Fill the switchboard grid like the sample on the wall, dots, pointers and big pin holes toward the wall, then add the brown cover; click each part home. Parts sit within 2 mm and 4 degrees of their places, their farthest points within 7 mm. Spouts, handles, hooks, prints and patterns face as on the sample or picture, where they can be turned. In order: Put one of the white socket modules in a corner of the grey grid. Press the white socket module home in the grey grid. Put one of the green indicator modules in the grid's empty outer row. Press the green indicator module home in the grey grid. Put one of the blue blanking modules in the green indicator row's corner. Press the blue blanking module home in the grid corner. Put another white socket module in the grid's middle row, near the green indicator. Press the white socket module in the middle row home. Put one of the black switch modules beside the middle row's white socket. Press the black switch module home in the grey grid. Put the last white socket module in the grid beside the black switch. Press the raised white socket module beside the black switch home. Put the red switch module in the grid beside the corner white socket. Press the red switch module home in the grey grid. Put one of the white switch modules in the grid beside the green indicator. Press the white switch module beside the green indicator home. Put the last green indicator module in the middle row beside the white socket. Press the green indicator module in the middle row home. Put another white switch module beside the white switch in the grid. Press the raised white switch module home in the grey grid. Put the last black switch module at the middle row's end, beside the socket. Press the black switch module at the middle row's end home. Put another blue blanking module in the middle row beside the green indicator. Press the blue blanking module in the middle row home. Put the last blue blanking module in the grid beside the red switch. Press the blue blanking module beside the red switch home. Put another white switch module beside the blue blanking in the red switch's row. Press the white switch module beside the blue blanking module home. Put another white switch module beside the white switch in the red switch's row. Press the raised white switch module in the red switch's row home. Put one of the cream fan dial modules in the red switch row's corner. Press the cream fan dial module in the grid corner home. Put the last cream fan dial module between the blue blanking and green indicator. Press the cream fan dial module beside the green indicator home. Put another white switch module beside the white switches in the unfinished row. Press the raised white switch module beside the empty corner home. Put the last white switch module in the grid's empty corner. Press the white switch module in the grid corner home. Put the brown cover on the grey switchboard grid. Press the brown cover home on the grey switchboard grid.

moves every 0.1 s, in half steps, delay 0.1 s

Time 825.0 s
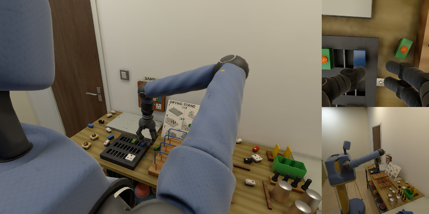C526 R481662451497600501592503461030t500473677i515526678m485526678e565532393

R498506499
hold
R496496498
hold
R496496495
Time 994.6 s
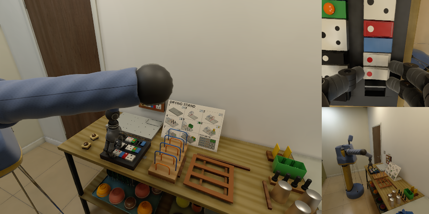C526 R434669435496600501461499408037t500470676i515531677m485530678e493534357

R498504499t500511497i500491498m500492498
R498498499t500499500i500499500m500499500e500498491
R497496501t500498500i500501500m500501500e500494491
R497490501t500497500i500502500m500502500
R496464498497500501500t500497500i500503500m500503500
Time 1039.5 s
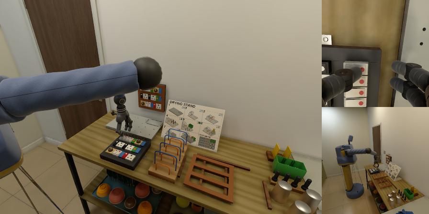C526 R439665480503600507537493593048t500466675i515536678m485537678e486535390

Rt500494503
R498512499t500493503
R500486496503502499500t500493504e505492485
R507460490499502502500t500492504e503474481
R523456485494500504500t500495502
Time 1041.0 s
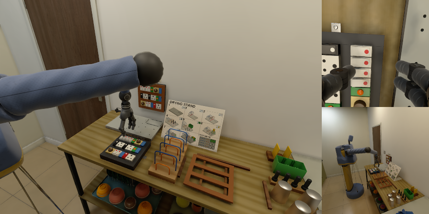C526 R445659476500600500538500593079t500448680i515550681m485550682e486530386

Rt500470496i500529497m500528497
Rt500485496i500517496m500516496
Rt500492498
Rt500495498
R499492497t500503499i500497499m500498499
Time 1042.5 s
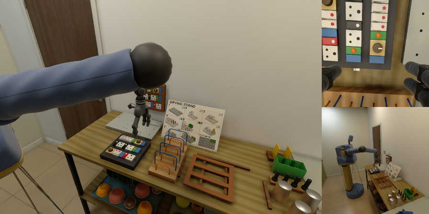C526 R475639454500600500538500592105t500432677i515558678m485560678e491520354

R587484435t500509500i500495500m500488500e503506423
R589486435t500509500i500495500m500495500e501508431
R590488438t500510500i500496500m500495500e500506435
R592488439501502498500t500509500e498506443
R592488439t500509500
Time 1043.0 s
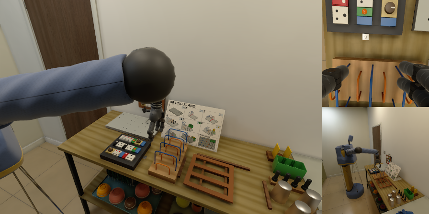C526 R499636436499600500538500592081t500445677i515548678m485549678e491521334

R591490441t500503500i500495500m500494500
R593492442t500502500i500499500m500499500
R593494444t500505500i500496500m500496500e498506474
R595496445t500502500i500502500m500502500
R595498445
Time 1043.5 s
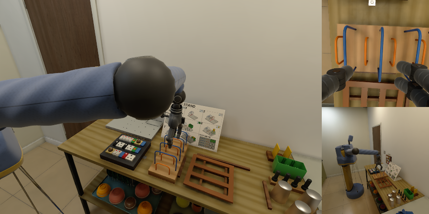C526 R524635421499600501539500592070t500452677i515545678m485544678e491523321

R595502445i500502500
R594508447499502497500e502508501
R593518449e503508511
R591528450e506520514
R583546452e508528520
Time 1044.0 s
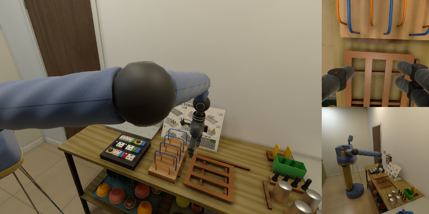C526 R549638407499600500540500592071t500452677i515546678m485546678e491525319

R575562455e510534525
R559580463e511542528
R543588473e511548528
R525586481e510558521
R511572488e508558515
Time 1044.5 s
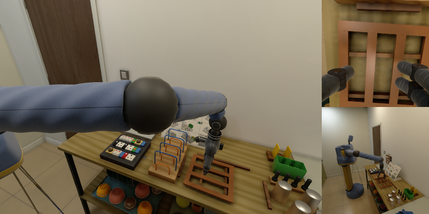C526 R566658397499600500540501592071t500452677i515546678m485546678e493534324

R501540494
R496512500
hold
hold
R496510498t500504494i500496494m500496494
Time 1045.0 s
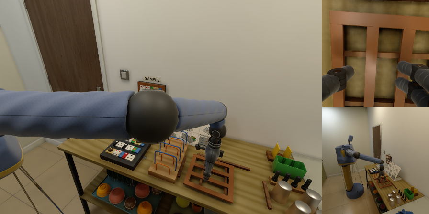C526 R567665396500600500540500592071t500452677i515546678m485546678e493540324

R498524495501502498500t500505492i500495492m500495492
R498524495
R498512495501500498500t500504492i500496492m500496492e502524501
R496506495t500504493i500496492m500496492e502524501
R494508495i500496493m500496493e502526501
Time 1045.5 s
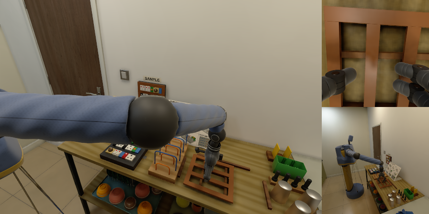C526 R568670395501600500540499591058t500459667i515539668m485539668e494543324

R496506495501500498500t500502497i500496494m500496494
R497508496t500501498i500495496m500495496
R498506499t500502497
R497506501t500502496i500496499m500496499
R496506500t500503498i500495500m500494500
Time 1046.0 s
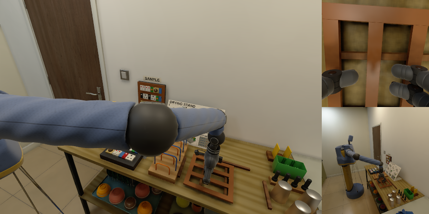C526 R568673394501600501540499591047t500463661i515533660m485533660e494546322

R496504498t500504499i500495500
R496504498t500504500i500495500m500495500
R498506499i500495500m500494500
R497506501t500506500i500495500m500494500
R497506501i500495500m500495500
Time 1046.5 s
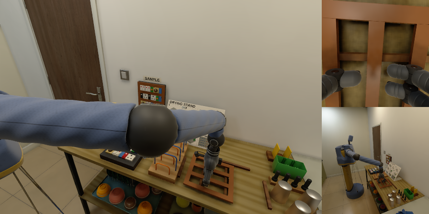C526 R568676394501600501540499591035t500468659i515526660m485525660e494547322

R496504500t500505500i500495500m500494500
R496502498t500504500i500495500m500494500
Rt500504500i500495500m500495500
Rt500505500i500495500m500494500
Rt500505500i500495500m500494500
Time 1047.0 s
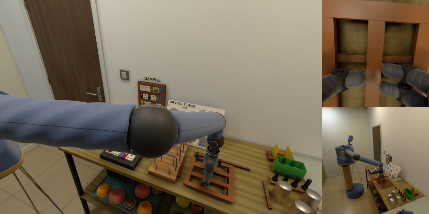C526 R568677394501600501540499591021t500475659i515519660m485517661e494548323

Rt500500499i500495500m500500499
Ri500498500
Rt500504497i500498498m500496497
Rt500505498
hold
R497494501
Ri500499500
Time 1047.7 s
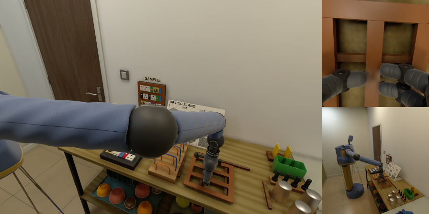C526 R568677394501600501540499591016t500476658i515515659m485515660e494548323

R497494501m500496499
Ri500498500
Rt500505498i500497499m500495498
hold
Rt500506497i500496498m500494497
hold
R496494500t500507497i500495498m500493497
hold
Rt500508497i500494498m500492497
Rt500509496i500494497m500491496
hold
Rt500510495i500493496m500490495
R498494499
R498490499t500511495i500492496m500489494
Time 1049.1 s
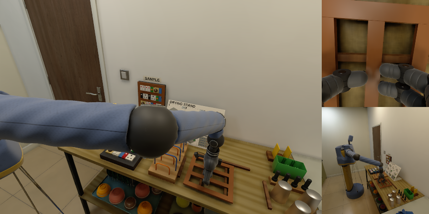C526 R568677394501600501540499591016t500477659i515515660m485515661e494548323

R496484500
R496478500t500512494i500491495
R496464500t500512494m500488493
R495442497
R493416496t500513493i500490494m500487492e497470492
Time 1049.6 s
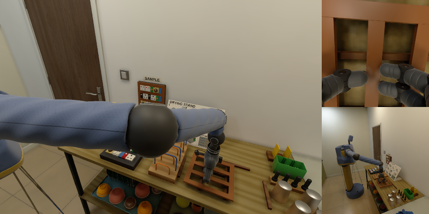C526 R567672394501600501540499591015t500477659i515515661m485515661e493547321

R491396495e496460487
R483386498e495458488
R475384501
R461390502
R447396507
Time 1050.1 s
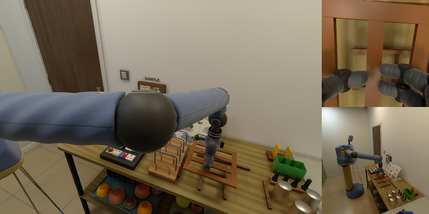C526 R564646394502600501540498591015t500477659i515515661m485515661e491537314

R427412510
R410430514499498502500e491482473
R397454517e489470477
R389476520e490474479
R385494522e493490483
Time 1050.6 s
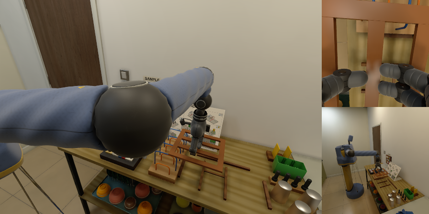C526 R543628397502600501540498592015t500477659i515515661m485515661e488530304

R384502524m500486491e496500487
R384504524498498504500
R385500527
R385492531e499482506
R386486534e499474511
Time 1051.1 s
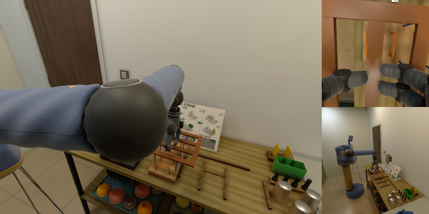C526 R515629403502600500539499592015t500477659i515515661m485515661e487528300

R389480538e501474521
R391476538e503480524
R393470542e503474533
R394466545501498503500e500454545
R398462547e498446548
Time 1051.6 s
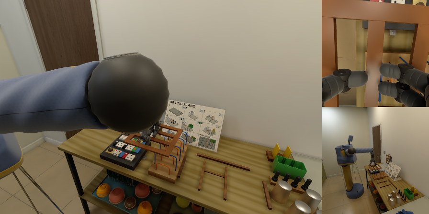C526 R487624413502600500539499592015t500477659i515515661m485515661e487520307

R399456547e497450555
R400464550e500464558
R398480554e502472566
R401504553498498504500e506482577
R408532552t500513494m500485490e508496585
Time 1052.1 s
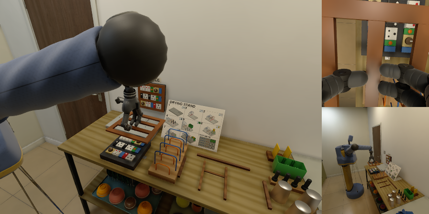C526 R463617426502600500538499592015t500477659i515515661m485515661e486507322

R421562549e514518583
R436582542e515532577
R451596531e516544566
R463602524e515554559
R471606521e516564553
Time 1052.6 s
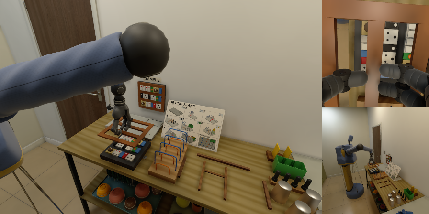C526 R447636437500600499537501593015t500477660i515515660m485515661e489510346

R477608518e514566548
R484602514e513574536
R487586512e512572524
R489560508e510554512
Re504526502
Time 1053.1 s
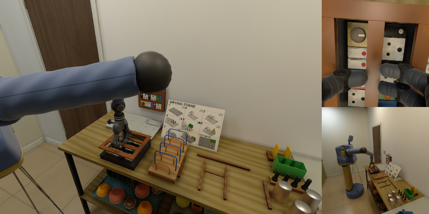C526 R443661441500600499537501593015t500477660i515515660m485515661e492526359

R496504500503500499500
hold
hold
R496512500
R496524500499500497500
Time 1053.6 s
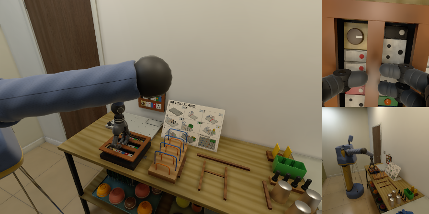C526 R443663441500600500537500593015t500477660i515515660m485515661e492529359

R496524500
R497514501
R498508499
R496504498
R496504500e500502504
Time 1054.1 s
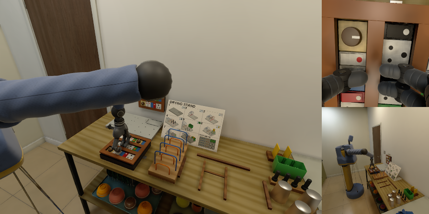C526 R443669441501600499537500593015t500477660i515515660m485515661e492533362

R497504501
R497502501
Rt500513494i500491496m500485490
hold
hold
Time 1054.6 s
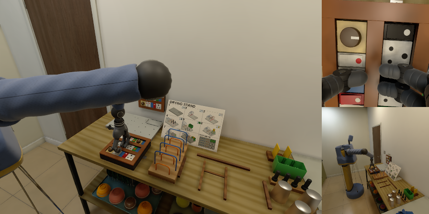C526 R443670442501600500537500593015t500476661i515514660m485514660e492533363

Rt500507497i500496498m500492496
R496496498t500500499i500500499m500500501
R496494498t500499500i500502500m500502501
Rt500497500i500503500m500503500
Rt500496500i500507500m500507500
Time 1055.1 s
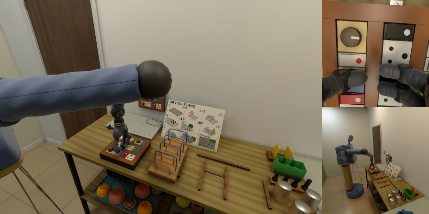C526 R443670442501600500537500593016t500476660i515515660m485515660e492533362

Rt500500499
Rm500505500
Rt500503499
Rt500502499
hold
R498498499
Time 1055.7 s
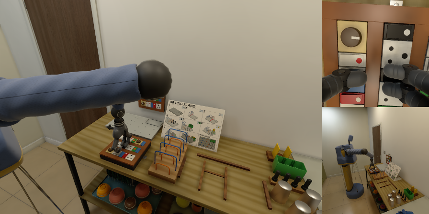C526 R443670441501600500537500593022t500476659i515521660m485522660e492532362

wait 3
R502492505t500492500i500509500m500508500
R506488510t500486503i500517506m500517506
R509486513t500485505i500516506
R510488512
R508490511
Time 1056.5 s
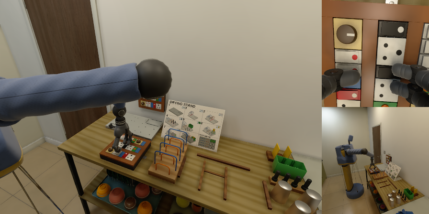C526 R444668443501600500537500593051t500463662i515536665m485536665e492532362

R508492511
R509494513
R509496513502500501500
R507498513
R508500511
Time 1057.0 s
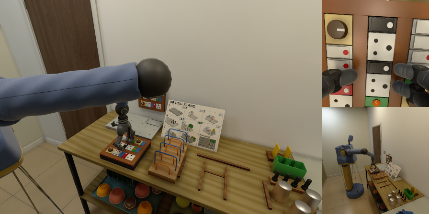C526 R447667446500600500537500593055t500460664i515538666m485538666e492531363

Rt500500501
R501502503
R497504501
R496510498e500504500
R496520498e501514503
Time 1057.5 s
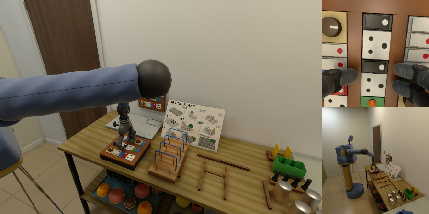C526 R449668448500600500537500593055t500460665i515538666m485538666e492532363

R496528498e504534500
R498526499e505538494
Rt500500501i500501501
hold
Rt500500502i500501502
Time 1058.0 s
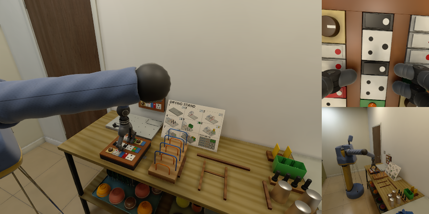C526 R449670448501600501537499593056t500460663i515538665m485538665e492535363

R496516498t500499506i500505508m500504508
R496486498t500488515i500516516m500515516
R495450493t500483514i500521515m500520515
R487424473t500483510i500523511m500522511e499460462
R477410452t500491503i500519504m500511503e500450444
R475416452t500498500i500503499m500501499e498458447
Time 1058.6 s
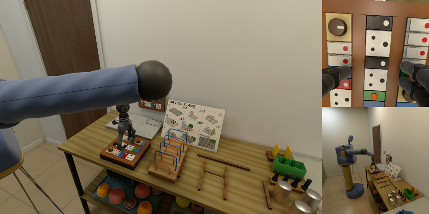C526 R448662446501600501537499593089t500444677i515555680m485556680e492531359

R481434466t500501498i500496497m500497497e497472462
R492460485e497484479
Ri500497498
Ri500499499
hold
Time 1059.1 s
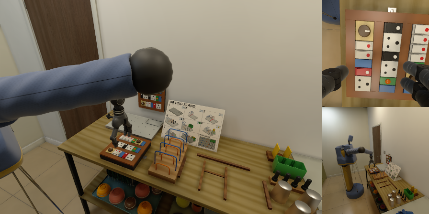C526 R445648438501600501537499593090t500443676i515556678m485556678e492523350

hold
hold
hold
hold
hold
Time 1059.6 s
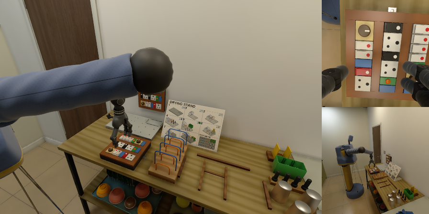C526 R445648438500600500537499593090t500443676i515556678m485556678e492523350

hold
hold
hold
hold
hold
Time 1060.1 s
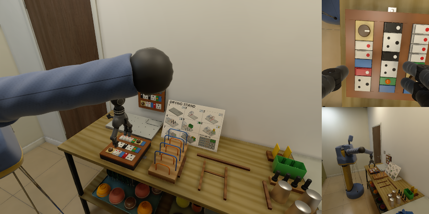C526 R445648438500600500537499593090t500443676i515556678m485556678e492523351

hold
hold
hold
hold
hold
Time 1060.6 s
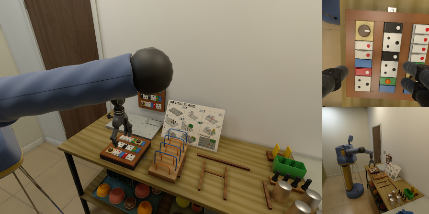C526 R445648438500600500537499593090t500443676i515556678m485556678e492523351

done
